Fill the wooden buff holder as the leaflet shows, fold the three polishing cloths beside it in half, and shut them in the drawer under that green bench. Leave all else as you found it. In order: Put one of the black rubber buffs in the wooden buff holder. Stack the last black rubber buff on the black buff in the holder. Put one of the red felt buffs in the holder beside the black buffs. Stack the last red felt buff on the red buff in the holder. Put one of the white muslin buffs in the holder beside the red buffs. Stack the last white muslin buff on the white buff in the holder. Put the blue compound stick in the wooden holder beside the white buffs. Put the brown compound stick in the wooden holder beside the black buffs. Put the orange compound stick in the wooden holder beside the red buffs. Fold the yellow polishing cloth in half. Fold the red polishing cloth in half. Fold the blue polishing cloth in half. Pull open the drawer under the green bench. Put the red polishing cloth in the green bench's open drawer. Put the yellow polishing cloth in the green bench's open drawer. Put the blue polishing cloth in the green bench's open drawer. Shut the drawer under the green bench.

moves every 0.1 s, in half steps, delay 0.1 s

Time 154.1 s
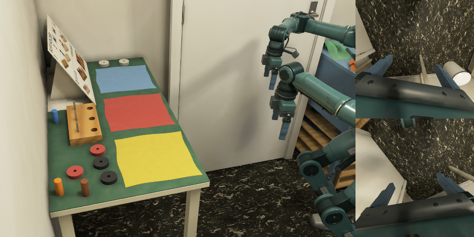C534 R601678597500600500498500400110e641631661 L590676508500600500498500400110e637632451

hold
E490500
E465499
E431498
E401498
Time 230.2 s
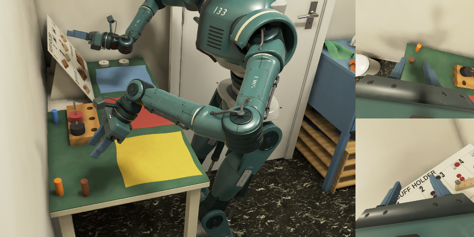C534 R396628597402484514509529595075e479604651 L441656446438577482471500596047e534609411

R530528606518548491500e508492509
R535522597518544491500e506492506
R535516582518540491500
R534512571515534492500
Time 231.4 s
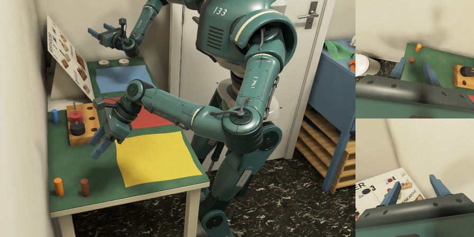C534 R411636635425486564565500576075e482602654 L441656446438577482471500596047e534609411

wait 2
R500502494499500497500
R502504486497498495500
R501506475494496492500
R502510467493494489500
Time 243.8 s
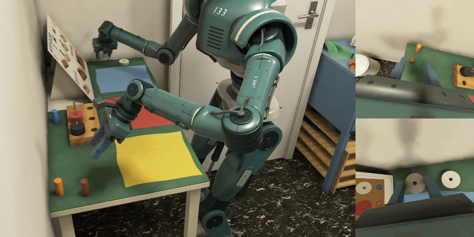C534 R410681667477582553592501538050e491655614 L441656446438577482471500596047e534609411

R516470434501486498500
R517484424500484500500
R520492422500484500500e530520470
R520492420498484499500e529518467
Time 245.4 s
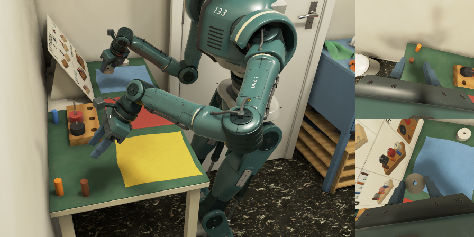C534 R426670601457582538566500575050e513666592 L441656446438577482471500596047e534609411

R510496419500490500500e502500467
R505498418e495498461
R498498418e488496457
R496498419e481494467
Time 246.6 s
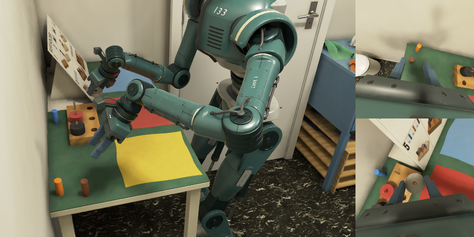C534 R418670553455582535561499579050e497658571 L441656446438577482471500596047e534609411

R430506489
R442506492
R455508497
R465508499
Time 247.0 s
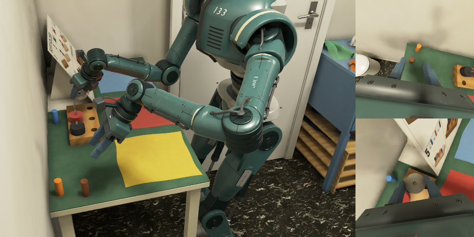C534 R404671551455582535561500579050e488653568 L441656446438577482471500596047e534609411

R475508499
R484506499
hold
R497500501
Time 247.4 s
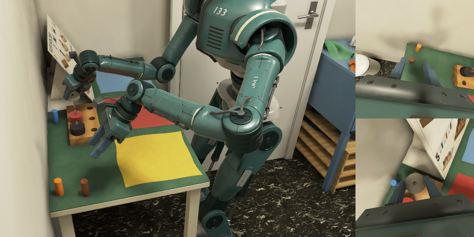C534 R399673550455582535561500579050e485652568 L441656446438577482471500596047e534609411

hold
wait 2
R502502501
R504504501
R503504503
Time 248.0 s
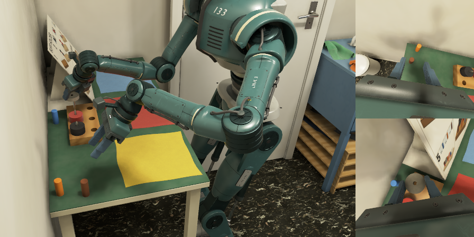C534 R400673551455582535561500579050e486652568 L441656446438577482471500596047e534609411

R501504503
hold
R502502501
hold
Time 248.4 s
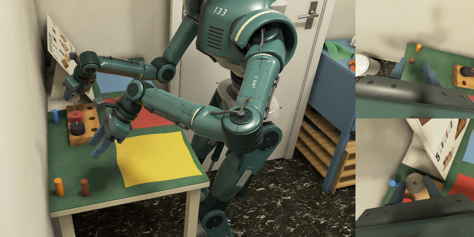C534 R400674551454582535561500579050e486652568 L441656446438577482471500596047e534609411

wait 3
R500502500
hold
R502506501
R502508501
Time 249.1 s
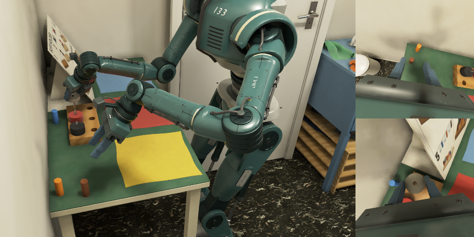C534 R400674551455582535561500579050e486653569 L441656446438577482471500596047e534609411

R502508501
R500508500
R500510500
R500512500
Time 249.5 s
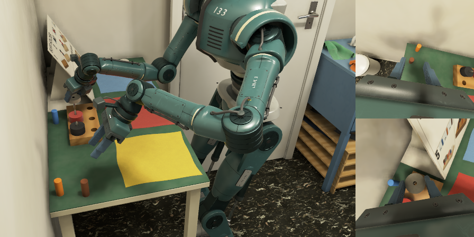C534 R400676551455582535561500579050e487653569 L441656446438577482471500596047e534609411

R500512500
R500512500
R500512500
R500512500
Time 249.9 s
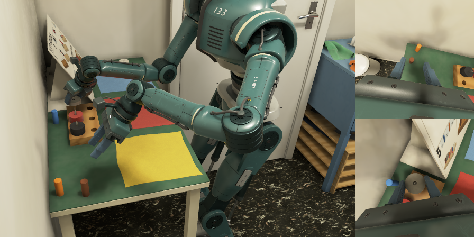C534 R401679551455582535561500579050e487653569 L441656446438577482471500596047e534609411

R500512500
R500512500
R500512500
R500512500
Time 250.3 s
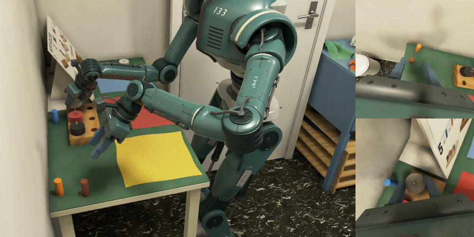C534 R400682551454582535561500579050e488654569 L441656446438577482471500596047e534609411

R500512500
R500512500
R500510500
R502510501
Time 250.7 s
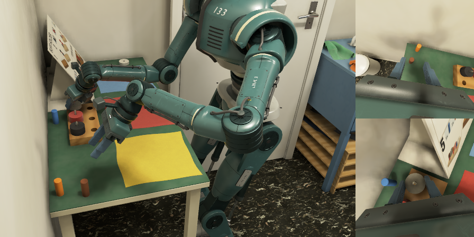C534 R400684551454582535561500579050e488654570 L441656446438577482471500596047e534609411

R500512500
R500512500
R500508500
R501506498
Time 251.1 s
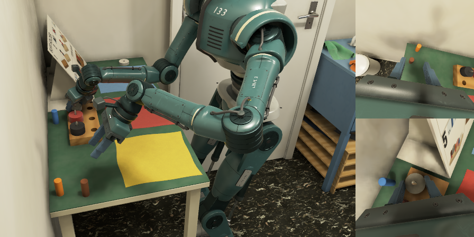C534 R400686551454582535561500579050e489654570 L441656446438577482471500596047e534609411

R501506498
hold
R500506500
hold
R500500500
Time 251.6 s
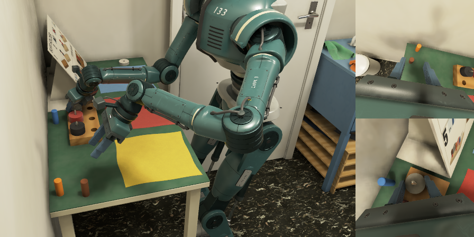C534 R400687551454582535561500579050e489654570 L441656446438577482471500596047e534609411

hold
hold
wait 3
R500502500500500500510
hold
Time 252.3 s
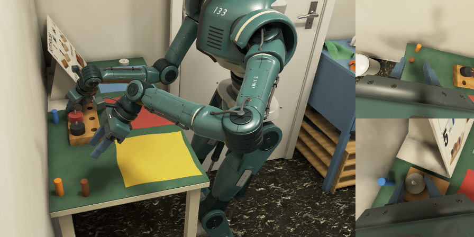C534 R400687551454582535561500579053e489654570 L441656446438577482471500596047e534609411

R500500500
hold
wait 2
R501492498
R503482499
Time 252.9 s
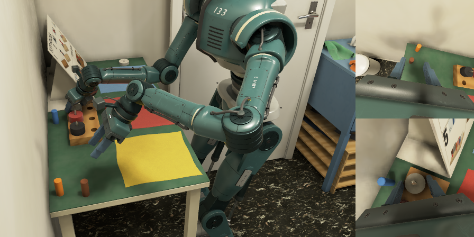C534 R401686551454582535561500579060e489654570 L441656446438577482471500596047e534609411

R503472497
R503464497
R505452497
R513446500
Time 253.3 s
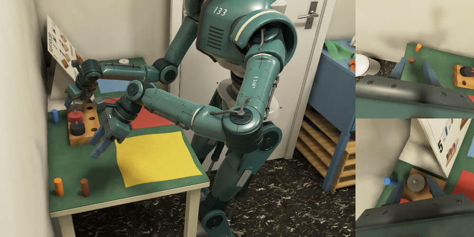C534 R401679550454582535561500579060e488654569 L441656446438577482471500596047e534609411

R531448501
R553458506
R568474511
R576488513
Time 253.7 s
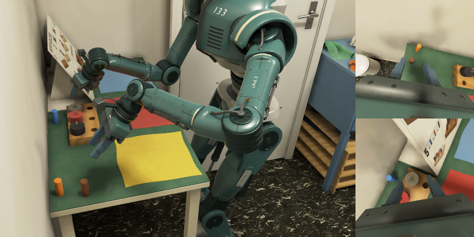C534 R412669551454582535561500579060e493657570 L441656446438577482471500596047e534609411

R575496521
R570498532501500498503e554526521
R554500550501502498500
R534502565501506498500
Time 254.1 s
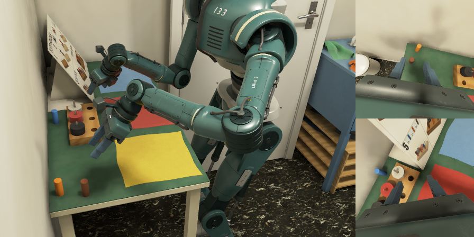C534 R426668558455582535561500579063e504662575 L441656446438577482471500596047e534609411

R520504577500508500500e532514533
R513504579500506500503e536512519
R513504579501506498500e535510515
R513504579503506499500e530508520
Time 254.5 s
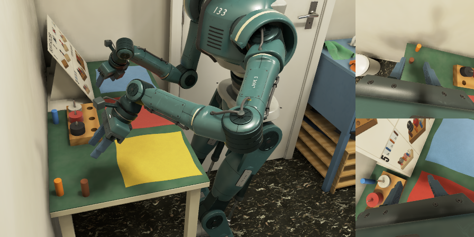C534 R430669575457582536565500576066e510665581 L441656446438577482471500596047e534609411

R512504581502506501500e524508530
R511504581500506500500e518506537
R507504580500508500500
R504506581500510500500
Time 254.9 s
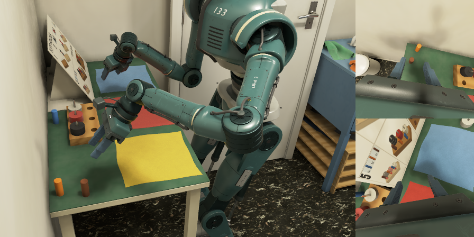C534 R432670592458582539568500573066e515666588 L441656446438577482471500596047e534609411

R504508581500512500500
R502510580500512500500
R500510580500512500500e507500525
R502510580502514501500
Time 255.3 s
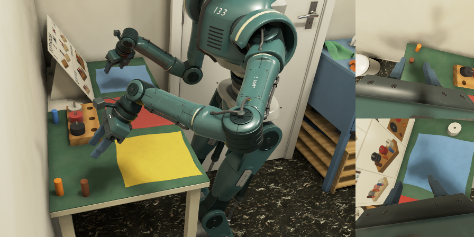C534 R432672610462582542574500567066e516666595 L441656446438577482471500596047e534609411

R502510580502514501500
R502508580500512500500
R502508580500512500500
R502510580500512500500e497496524
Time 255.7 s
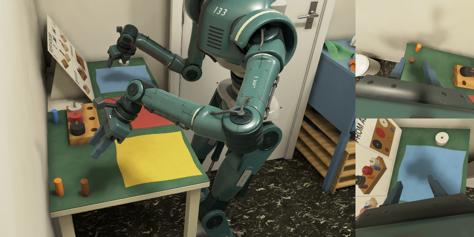C534 R433674627466582546580500560066e517665602 L441656446438577482471500596047e534609411

R500510580500512500500e495496522
R501508578500512500500e494496525
R503508578502512501500e494494527
R502510580502512501500e492492527
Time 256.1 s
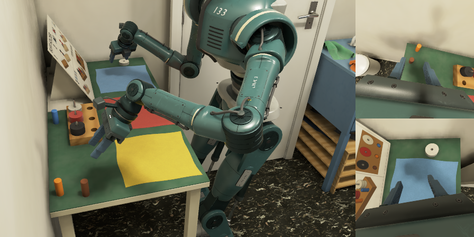C534 R433676644470582549585500552066e515665607 L441656446438577482471500596047e534609411

R502510580500512500500
R502508580500512500500
R500508580500512500500
R501512578500512500500
